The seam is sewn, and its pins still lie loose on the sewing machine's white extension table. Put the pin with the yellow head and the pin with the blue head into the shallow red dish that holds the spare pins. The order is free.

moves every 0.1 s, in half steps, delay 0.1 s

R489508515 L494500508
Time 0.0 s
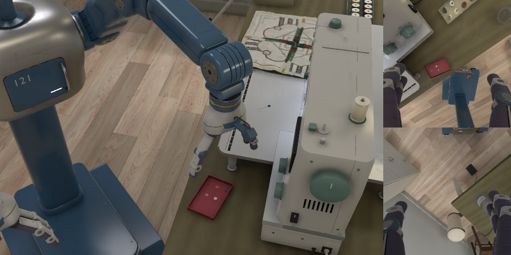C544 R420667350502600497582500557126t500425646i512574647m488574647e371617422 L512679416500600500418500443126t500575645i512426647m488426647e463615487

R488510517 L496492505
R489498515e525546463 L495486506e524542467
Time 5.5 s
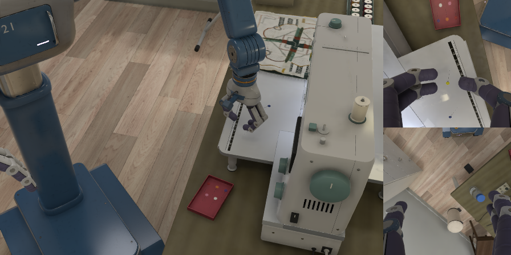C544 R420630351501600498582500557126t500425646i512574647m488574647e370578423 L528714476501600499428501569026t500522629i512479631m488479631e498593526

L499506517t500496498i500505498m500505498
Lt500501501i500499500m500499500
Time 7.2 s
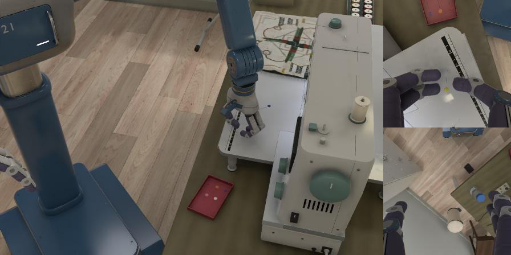C544 R420630351501600498582500557126t500425646i512574647m488574647e370578423 L528722478502600500429501571017t500517628i512483629m488483629e500597523

Lt500501501i500500501m500500501
Li500499501m500499501
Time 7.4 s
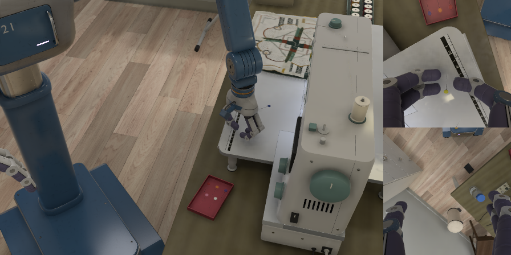C544 R420630351501600498582500557126t500425646i512574647m488574647e370578423 L528722478502600500429501571018t500518629i512483630m488483630e500597522

L497496512500500500500
hold
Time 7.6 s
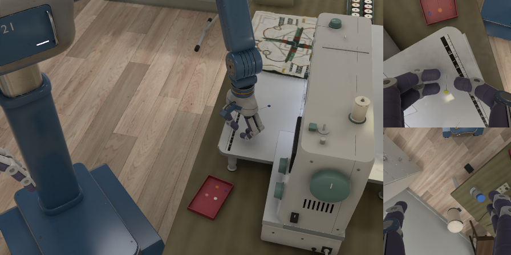C544 R420630351501600498582500557126t500425646i512574647m488574647e370578423 L528722478501600500429501571019t500518629i512482630m488482630e500597523

hold
hold
L496498514t500497499i500502499m500503499
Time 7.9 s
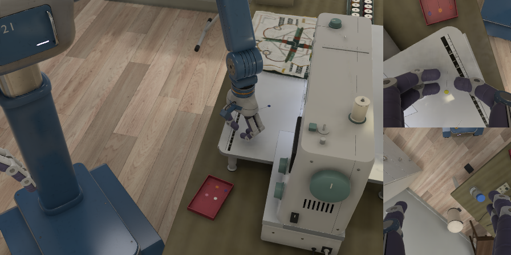C544 R420630351501600498582500557126t500425646i512574647m488574647e370578423 L528722478501600500430501571019t500518629i512482630m488482630e500597523

L498502514t500498500i500503500m500503500
L500504515t500495499i500504499m500503499
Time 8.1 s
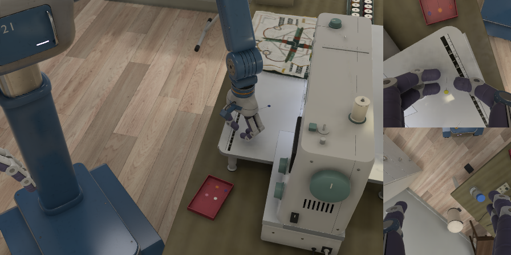C544 R420630351501600498582500557126t500425646i512574647m488574647e370578423 L528723478501600500429501571015t500516629i512484630m488485630e500597523

L501504513t500492496i500507497m500506497
L501504513t500499500i500501500m500502500
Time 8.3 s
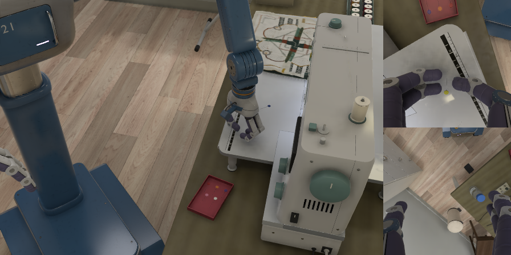C544 R420630351501600498582500557126t500425646i512574647m488574647e370578423 L528724478501600500429501571010t500513628i512486629m488486629e500598522

L500504515t500497499i500504499m500505499
L500504515t500504503i500497502m500497502
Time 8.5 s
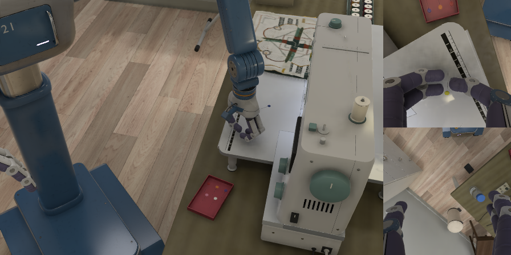C544 R420630351501600498582500557126t500425646i512574647m488574647e370578423 L529725478501600500430501571008t500512627i512488629m488488629e501599522

L502504516
L501504518
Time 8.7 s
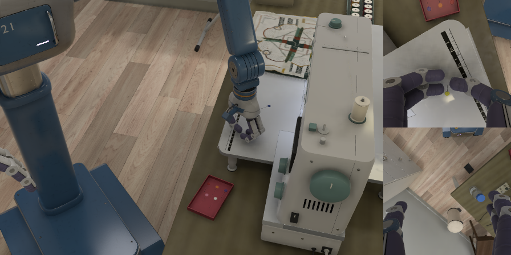C544 R420630351502600498582500557126t500425646i512574647m488574647e370578423 L530726479501600500430501571010t500514629i512487630m488487630e501600522

L501504518t500502501
L502504516
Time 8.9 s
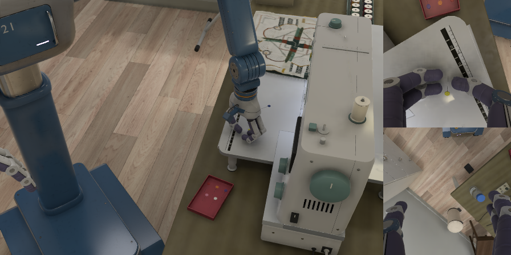C544 R420630351501600498582500557126t500425646i512574647m488574647e370578423 L530727479501600500430501571013t500515629i512486630m488485630e501600522

L500504515
L500504515
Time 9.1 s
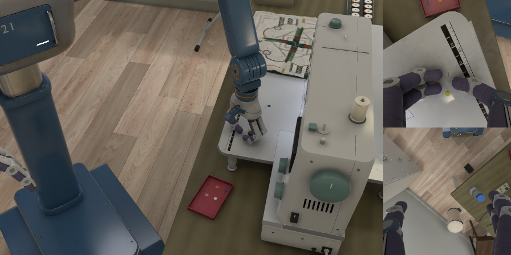C544 R420630351501600498582500557126t500425646i512574647m488574647e370578423 L531727480501600500430501571013t500515629i512485630m488485630e502601522

L495494511
hold
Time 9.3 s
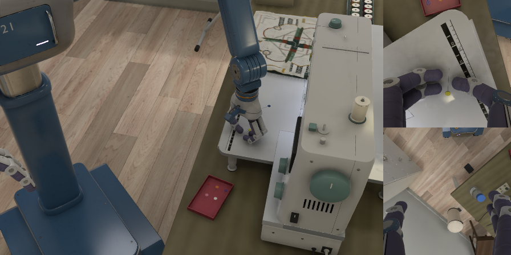C544 R420630351502600498582500557126t500425646i512574647m488574647e370578423 L531727480501600500429501571013t500516629i512485630m488485630e502601522

hold
hold
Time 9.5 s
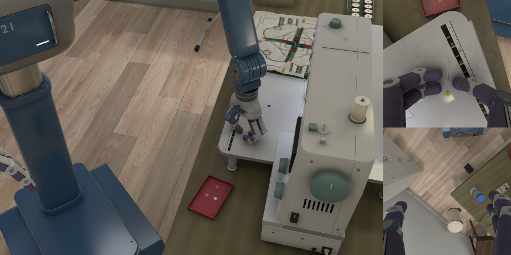C544 R420630351501600498582500557126t500425646i512574647m488574647e370578423 L531727480501600500430501571013t500516629i512485630m488485630e502601522

hold
hold
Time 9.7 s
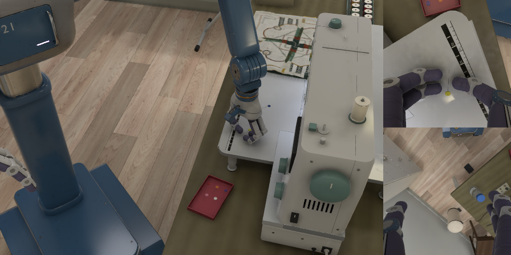C544 R420630351501600498582500557126t500425646i512574647m488574647e370578423 L531727480501600500430501571013t500516629i512485630m488485630e502601522

hold
R487520520 L495498511
Lt500494500i500505500m500505500
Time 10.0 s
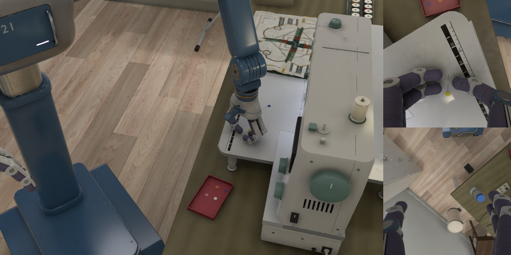C544 R420630351501600498582500557126t500425646i512574647m488574647e370578423 L531727480501600500430501571014t500516629i512485630m488485630e501601522

Lt500495500
Lt500495500
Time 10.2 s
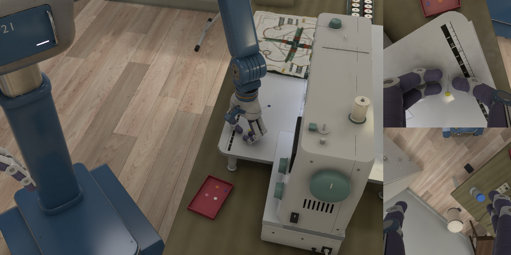C544 R420630351502600498582500557126t500425646i512574647m488574647e370578423 L530727480501600500429501571009t500513629i512487630m488487631e501601522

Lt500497500i500505500m500505500
Lt500497500i500505500m500505500
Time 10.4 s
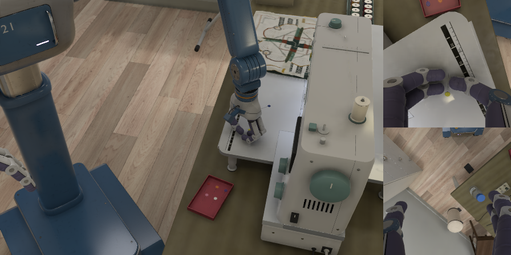C544 R420630351502600498582500557126t500425646i512574647m488574647e370578423 L530727480501600500429501571004t500510629i512490630m488490630e501601522

L496498514t500497500m500505500
Lt500497500i500504500m500504500
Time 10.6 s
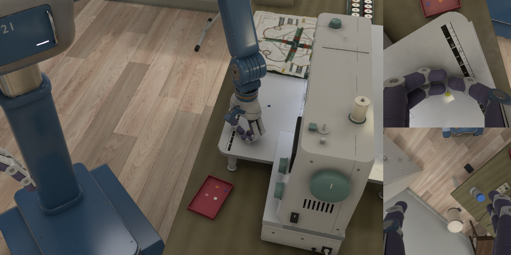C544 R420630351502600498582500557126t500425646i512574647m488574647e370578423 L530727480501600500430501571000t500509629i512493630m488493630e502601522

Lt500501500i500500501m500500501
Lt500499499i500501499m500501499
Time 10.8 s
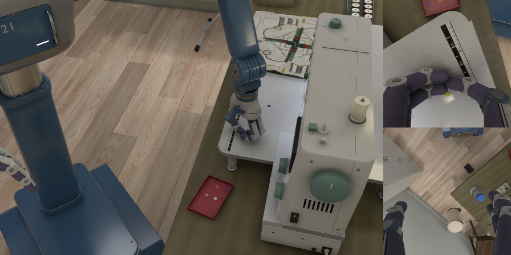C544 R420630351502600498582500557126t500425646i512574647m488574647e370578423 L531727480501600500430501571000t500507629i512495630m488495630e502601522

Lt500498498i500502498m500502498
Lt500497499i500503499m500503499
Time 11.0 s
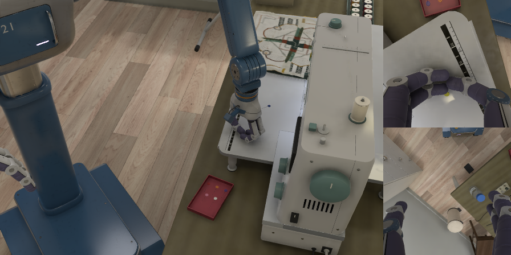C544 R420630351502600498582500557126t500425646i512574647m488574647e370578423 L531727480501600500430501571000t500508629i512495630m488495630e502601522

Lt500497499
hold
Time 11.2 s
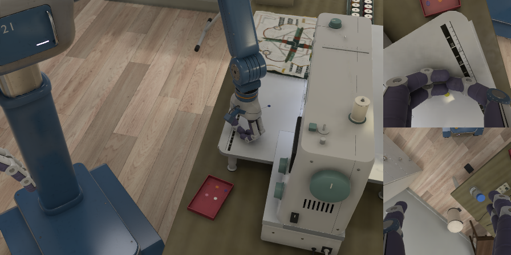C544 R420630351502600498582500557126t500425646i512574647m488574647e370578423 L531727480501600500430501571000t500508629i512495630m488495630e502601522

hold
L495496511
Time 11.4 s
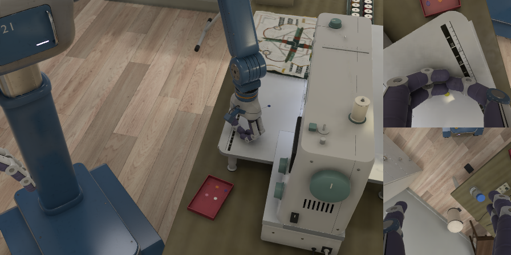C544 R420630351502600498582500557126t500425646i512574647m488574647e370578423 L531727480501600500430501571000t500508629i512495630m488495630e502601522

L495494511
L497490512
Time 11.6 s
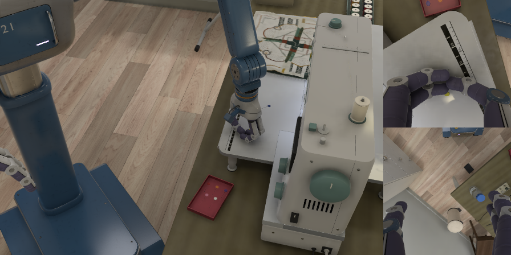C544 R420630351502600498582500557126t500425646i512574647m488574647e370578423 L530727480501600500430501571000t500508629i512495630m488495630e501601522

L497486512
L493478510
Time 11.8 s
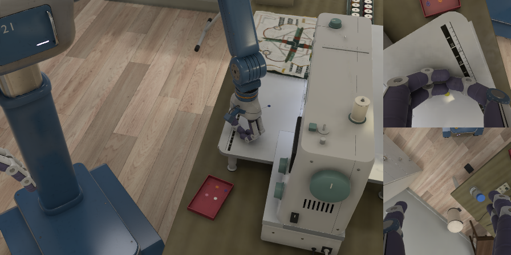C544 R420630351501600498582500557126t500425646i512574647m488574647e370578423 L531727480501600500430501571000t500508629i512495630m488495631e501600523

L490472507
L485468493501508498500
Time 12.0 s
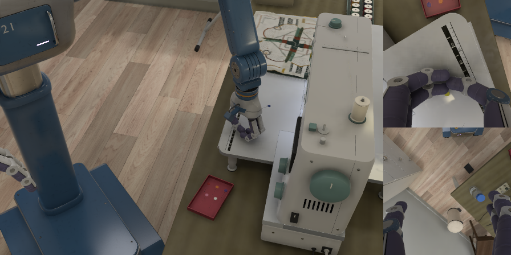C544 R420630351501600498582500557126t500425646i512574647m488574647e370578423 L530725479501600500429501571000t500508629i512495630m488495631e501599524

L477466477501518498500
L468476459502528501500
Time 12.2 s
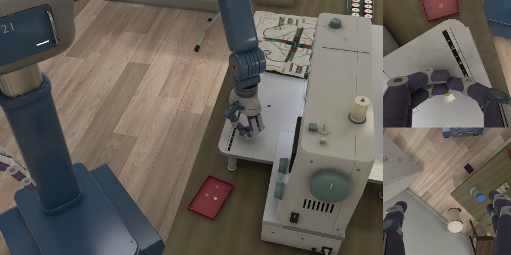C544 R420630351501600498582500557126t500425646i512574647m488574647e370578423 L529721477502600499433502574000t500508629i512495630m488495631e499596521

L461488445502534501500
L458496437500536500500
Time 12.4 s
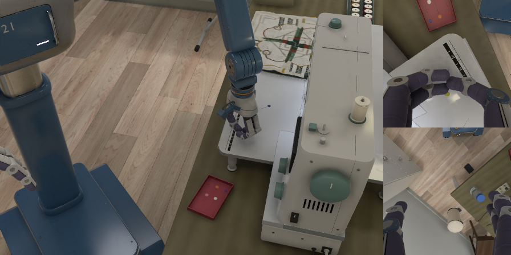C544 R420630351501600497582500557126t500425646i512574647m488574647e370578423 L525720471502600500442501581000t500508629i512495630m488495631e495594513

L458498437500536500500
L459498436500538500500
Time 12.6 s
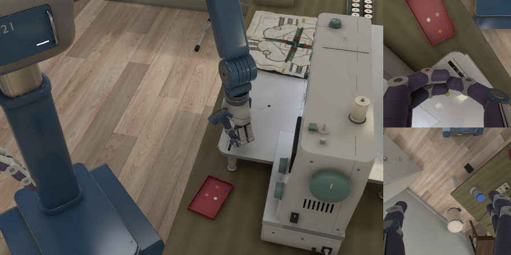C544 R420630350502600498582500557126t500425646i512574647m488574647e370578423 L521719463502600500453501588000t500508629i512495630m488495631e491593504

L457500435499538502500
L459506434499538502500
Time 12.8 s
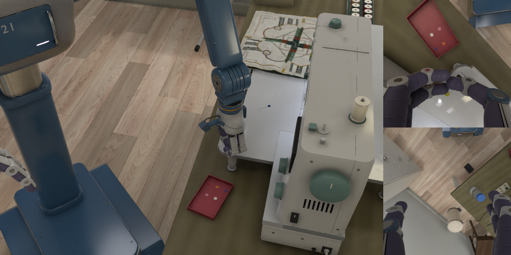C544 R420630351502600497582500557126t500425646i512574647m488574647e370578423 L517720456502600500466500594000t500508629i512495630m488495631e486593495

L461518439499536502500
L467538450499536502500
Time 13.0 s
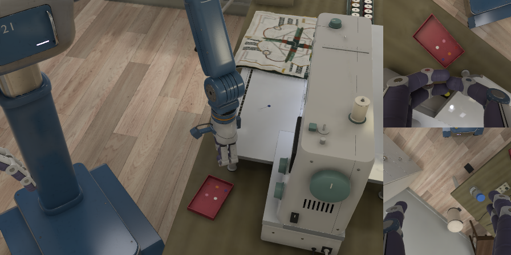C544 R420630351502600497582500557126t500425646i512574647m488574647e370578423 L512721448501600500480500598000t500508629i512495630m488495631e481595488

L478558466497538501500
R486522522505500504500 L487564481498538499500
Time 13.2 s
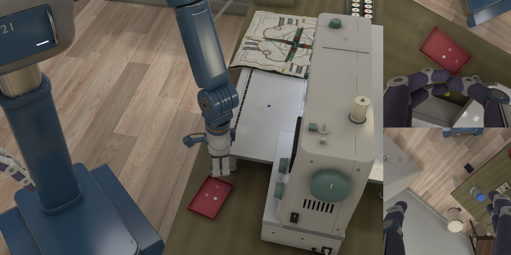C544 R420630350502600497582500557126t500425646i512574647m488574647e370578423 L509726443501600500493500600000t500508629i512495630m488495631e479601483

L494560495500536500500
L497550501500528500500
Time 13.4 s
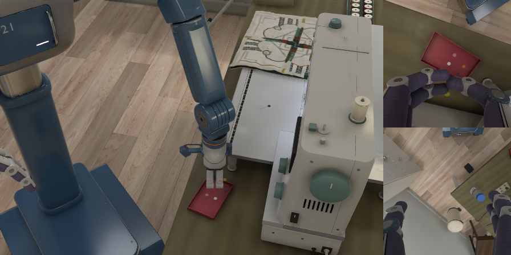C544 R420630351502600497582500557126t500425646i512574647m488574647e370577424 L508733441501600500508500600000t500508629i512495630m488495631e479606480

L498538504498518499500
L498524504498510499500
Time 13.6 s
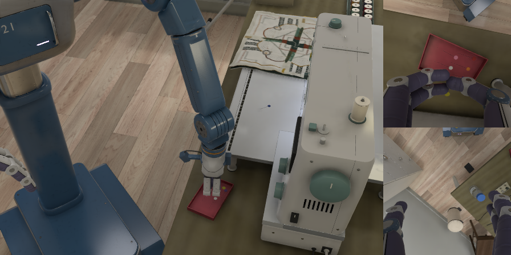C544 R420630351502600497582500557126t500425646i512574647m488574647e370577424 L508738441501600500517500599000t500508629i512495630m488495631e479610479

L498512505
L498504504
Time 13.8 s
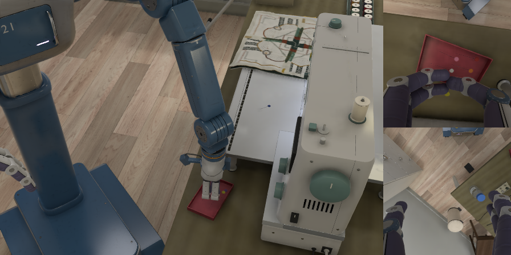C544 R420630351501600497582500557126t500425646i512574647m488574647e370577424 L508741441501600500520500598000t500508629i512495630m488495631e479612478

hold
hold
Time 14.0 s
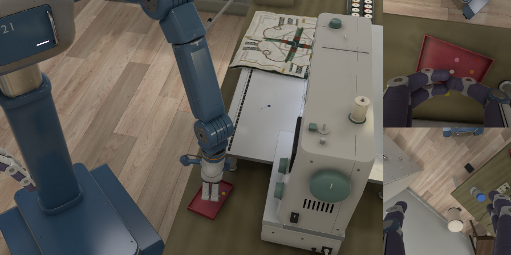C544 R420630351501600497582500557126t500425646i512574647m488574647e370577424 L508741440501600500520500598000t500508629i512495630m488495631e479612478

hold
L495504506
L490514509
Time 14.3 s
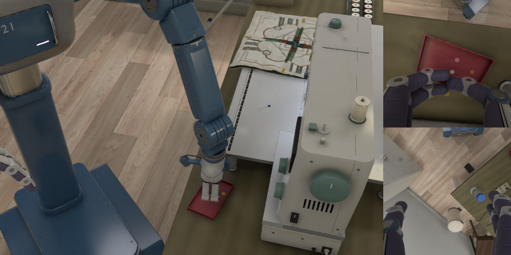C544 R420630351501600497582500557126t500425646i512574647m488574647e370578424 L508741440501600499520500598000t500508629i512495630m488495631e479612478

L485522509502500501500
L485526509
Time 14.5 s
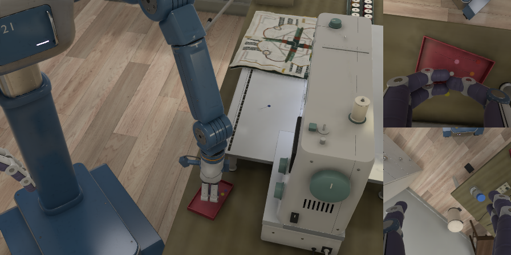C544 R420630351501600497582500557126t500425646i512574647m488574647e370578424 L507744441500600500520500598000t500508629i512495630m488495631e479614477

L488526508
L492522508
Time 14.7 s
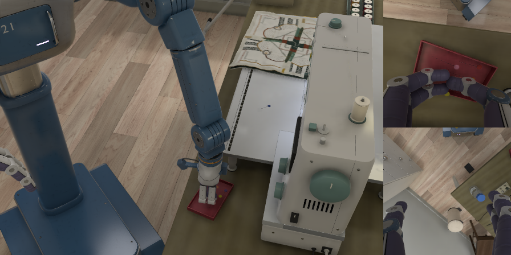C544 R420630351501600497582500557126t500425646i512574647m488574647e370578424 L505747442500600500520500598000t500508629i512495630m488495631e479617476

R486522522 L498512505
L498506505
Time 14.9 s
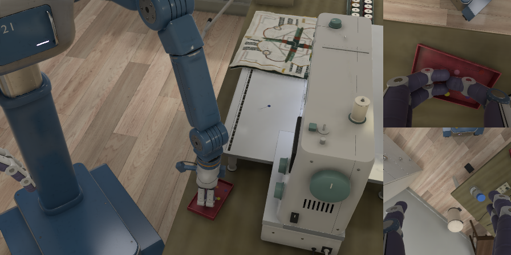C544 R420630351501600497582500557126t500425646i512574647m488574647e370577424 L505749442500600500520500598000t500508629i512495630m488495631e479618476

L498502504
hold
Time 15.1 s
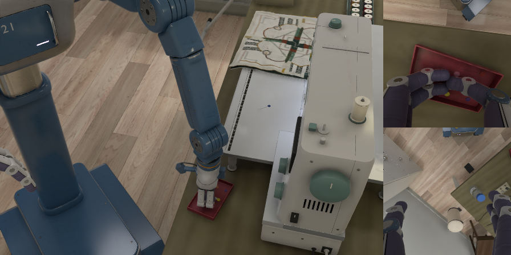C544 R420630351501600497582500557126t500425646i512574647m488574647e370577424 L505750442500600500520500598000t500508629i512495630m488495631e479619476

hold
hold
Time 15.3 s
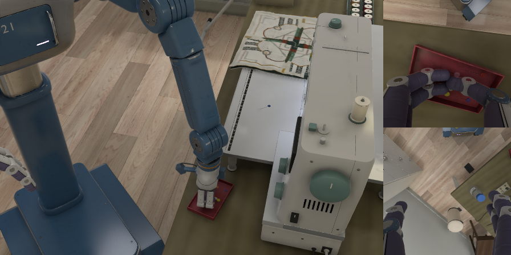C544 R420630351501600497582500557126t500425646i512574647m488574647e370577424 L505750442500600500520500598000t500508629i512495630m488495631e479619476

L498496504t500498499i500501499m500501499
Lt500501500i500501500m500501500
Lt500502500i500498500m500498500
Lt500505500i500495500m500495500
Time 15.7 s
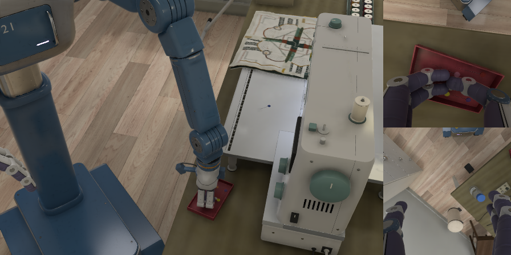C544 R420630351501600497582500557126t500425646i512574647m488574647e370577424 L505750442500600500520500598000t500508629i512495630m488495631e479619476

Lt500508500i500490500m500490500
Lt500506500
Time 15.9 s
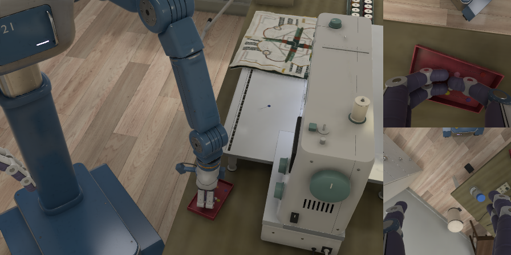C544 R420630351501600497582500557126t500425646i512574647m488574647e370577424 L505750442500600500520500598004t500512629i512491630m488491630e479619476

hold
hold
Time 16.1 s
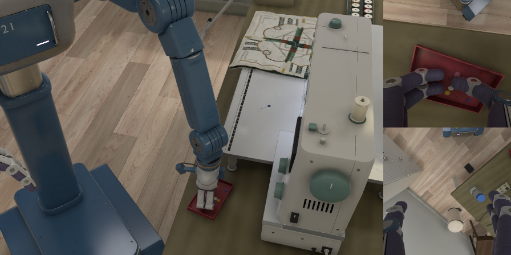C544 R420630351501600497582500557126t500425646i512574647m488574647e370577424 L505750442500600500520500598012t500515629i512486630m488486631e479619476

hold
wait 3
L498490504
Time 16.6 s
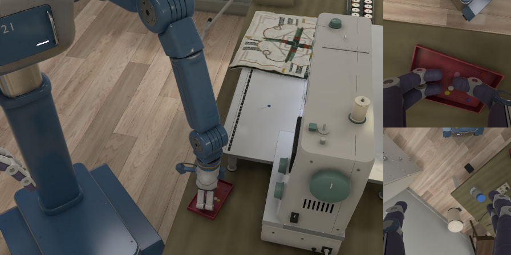C544 R420630351501600497582500557126t500425646i512574647m488574647e370577424 L505750442500600500520500598013t500516629i512485630m488485631e479619476

L498478504
L498462504500498500500
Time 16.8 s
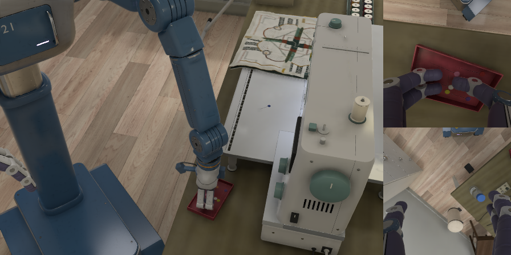C544 R420630351501600497582500557126t500425646i512574647m488574647e370577424 L505748442500600500520500598013t500516629i512485630m488485631e479617476

L498446505500494500500
L501428507500488500500
